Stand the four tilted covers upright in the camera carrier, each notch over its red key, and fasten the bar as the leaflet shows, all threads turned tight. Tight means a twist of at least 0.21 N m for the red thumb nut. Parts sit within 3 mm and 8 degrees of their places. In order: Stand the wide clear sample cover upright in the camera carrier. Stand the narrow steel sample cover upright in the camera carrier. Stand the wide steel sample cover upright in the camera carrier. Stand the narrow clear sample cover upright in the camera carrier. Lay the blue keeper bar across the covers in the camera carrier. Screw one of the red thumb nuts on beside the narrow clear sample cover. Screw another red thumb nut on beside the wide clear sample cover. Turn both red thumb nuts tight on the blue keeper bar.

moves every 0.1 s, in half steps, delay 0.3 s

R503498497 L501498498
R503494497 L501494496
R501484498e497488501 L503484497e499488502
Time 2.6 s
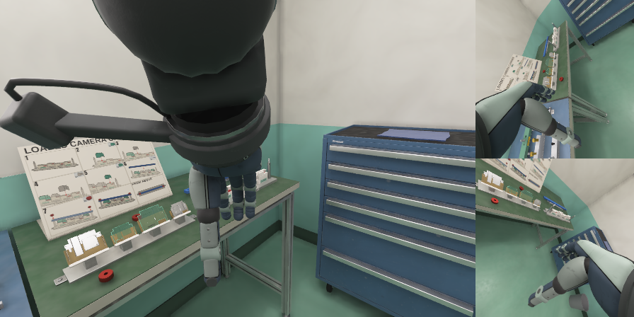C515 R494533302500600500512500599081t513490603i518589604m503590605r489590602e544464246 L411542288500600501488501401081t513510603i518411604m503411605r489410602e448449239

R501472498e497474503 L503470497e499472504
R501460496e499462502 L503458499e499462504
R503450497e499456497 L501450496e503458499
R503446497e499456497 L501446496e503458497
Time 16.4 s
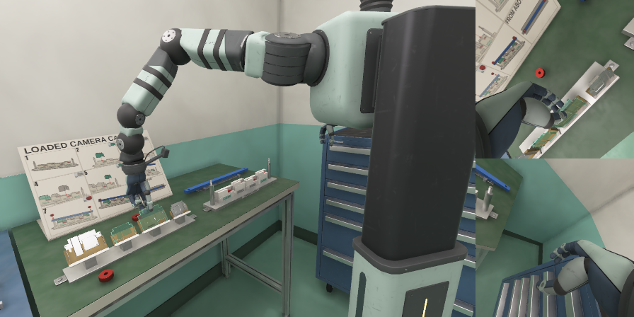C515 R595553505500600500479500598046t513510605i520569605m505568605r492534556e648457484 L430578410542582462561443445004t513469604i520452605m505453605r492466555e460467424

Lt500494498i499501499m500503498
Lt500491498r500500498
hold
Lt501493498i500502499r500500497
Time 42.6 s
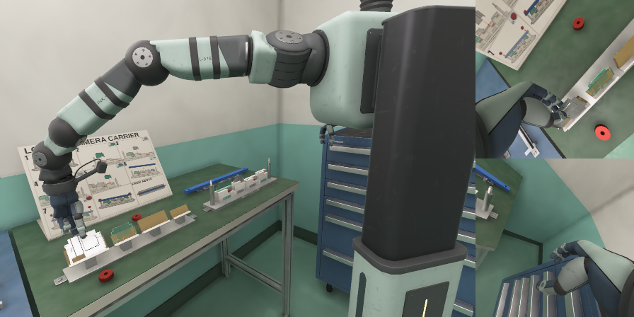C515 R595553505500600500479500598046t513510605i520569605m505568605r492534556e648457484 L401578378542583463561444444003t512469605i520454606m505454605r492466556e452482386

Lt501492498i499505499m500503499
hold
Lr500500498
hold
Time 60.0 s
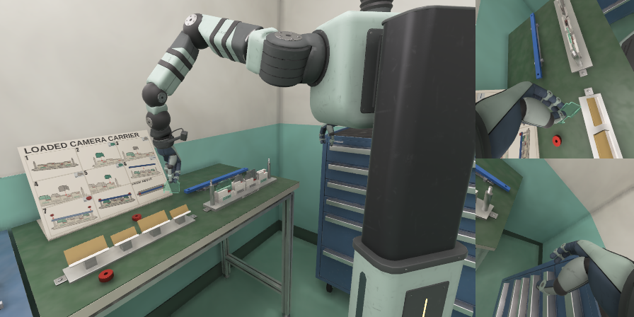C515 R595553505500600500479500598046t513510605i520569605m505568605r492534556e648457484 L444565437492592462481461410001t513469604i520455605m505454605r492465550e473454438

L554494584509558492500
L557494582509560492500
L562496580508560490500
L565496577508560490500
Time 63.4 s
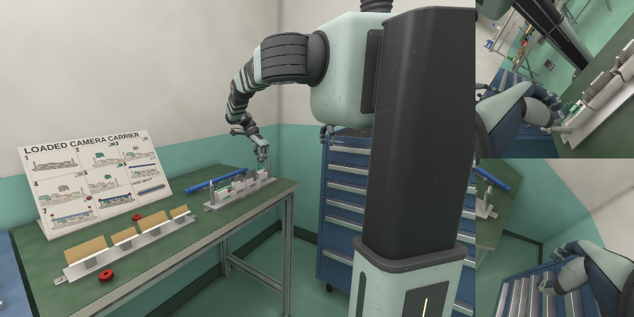C515 R596553505500600500479500598046t513510605i520569605m505568605r492534556e648457484 L521569505500600500425500567001t513469604i520455605m505454605r492465550e504493464

hold
L501498496499500502500
L504500495495500503500
L508500494488500504500
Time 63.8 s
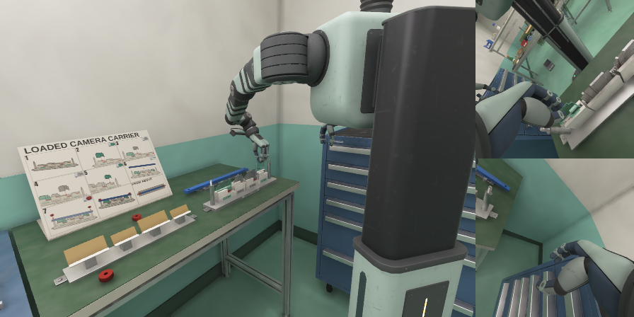C515 R596553505500600500479500598046t513510605i520569605m505568605r492534556e648457484 L521569505500600500425500567001t513469604i520455605m505454605r492465550e504494463

L510500495485498506500
L510500495486498504500
L506502494493498502500
L502506494
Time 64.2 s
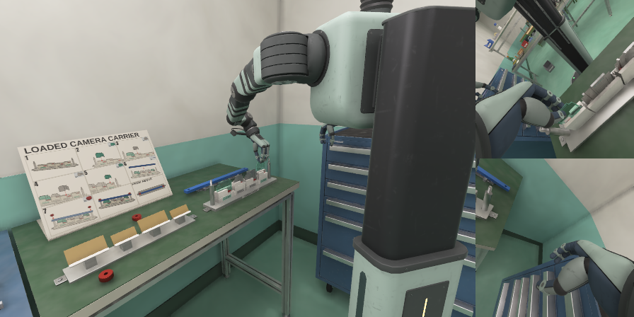C515 R596553505500600500479500598046t513510605i520569605m505568605r492534556e648457484 L522569505498600496425501567001t513469604i520455605m505454605r492465550e505495463

L499506496
L499506496500500500500
L503504497
L505502497503500499500
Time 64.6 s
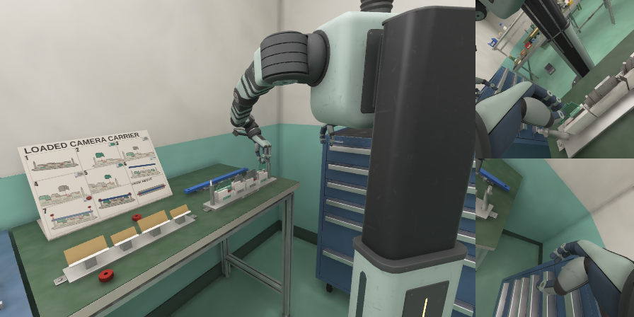C515 R596553505500600500479500598046t513510605i520569605m505568605r492534556e648457484 L523571505496599489424504565001t513469604i520455605m505454605r492465550e507498463

L499502496506500496500
L494506492509500492500
L493508489510500491500
L495508490509500492500
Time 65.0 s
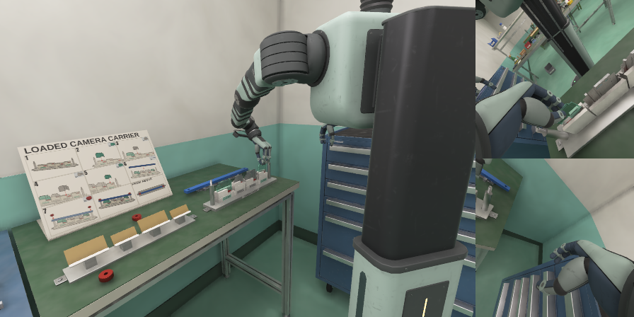C515 R596553505500600500479500598046t513510605i520569605m505568605r492534556e648457484 L523572505497599490424504565001t513469604i520455605m505454605r492465550e508500463

L499510491
L500508494
L501504496
hold
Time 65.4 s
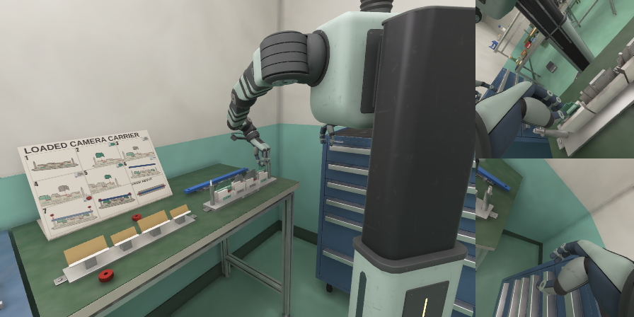C515 R595553505500600500479500598046t513510605i520569605m505568605r492534556e648457484 L522574504503600496425504566001t513469604i520455605m505454605r492465550e505499462

hold
hold
Lt500497499i500502499m500501499
Lt500499500i500501500m500501500
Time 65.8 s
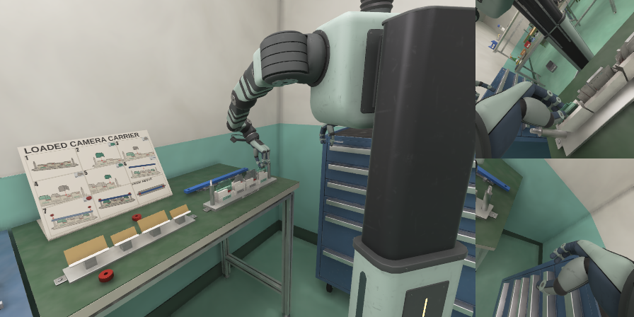C515 R596553505500600500479500598046t513510605i520569605m505568605r492534556e648457484 L522575504503600497425504565001t513469604i520455605m505454605r492465550e505501462

Lt500501500i500499500m500499500
Lm500499500
Lt500501500i500498500m500498500
Lt500501500m500498500
Lt500505500i500495500m500495500
Lt500506500i500492500m500493500r500501503
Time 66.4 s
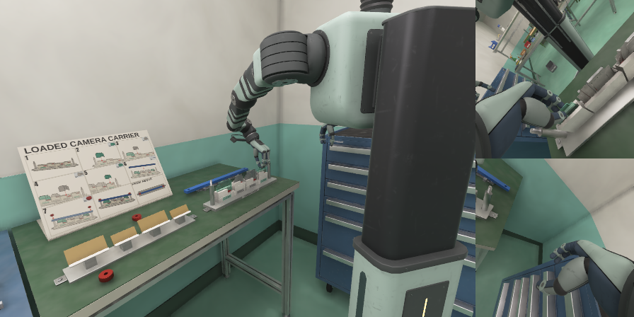C515 R596553505500600500479500598046t513510605i520569605m505568605r492534556e648457484 L522575504503600497425504566004t512470604i520454606m505453605r492465550e505501462

Lr500501504
Lr500501504
Lr500500503
hold
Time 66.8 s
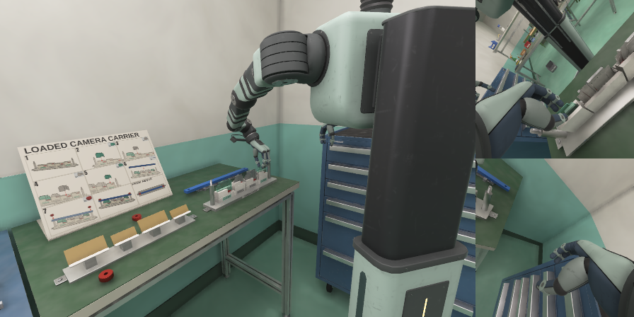C515 R596553505500600500479500598046t513510605i520569605m505568605r492534556e648457484 L522575504503600497425504566014t512475604i520448606m505447605r492466551e505501462

hold
hold
L502486494500498500500t500503500i500497500m500497500
L502472494500494500500t500507500i500493500m500493500
L502466494502480501500t500510500i500490500m500490500
